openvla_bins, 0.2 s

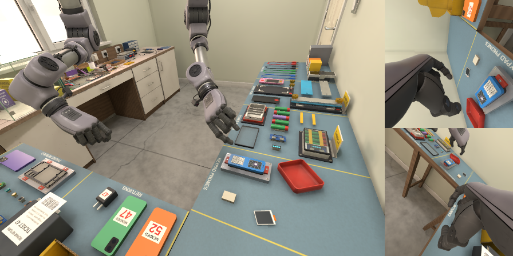R -307 49 571, 10 81 57, 96 7 -27, 26, tips 16 18 108, 23 74 109, 5 43 74, -11 40 66, -27 37 60. L 121 15 525, 75 66 5, 37 -47 80, 36, tips 15 -12 124, 24 -81 125, 5 -43 75, -11 -40 67, -27 -37 60. Base. Camera 464, -10 -81 -57

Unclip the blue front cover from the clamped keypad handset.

125 133 126 127 119 122 69 128 128 128 128 128 128 128 128 128 128 128 128 128 128 128 132 137 133 128 128 128 96 128 128 128 128 128 128 128 128 128 128 128 128 128 128 128 128 128 128
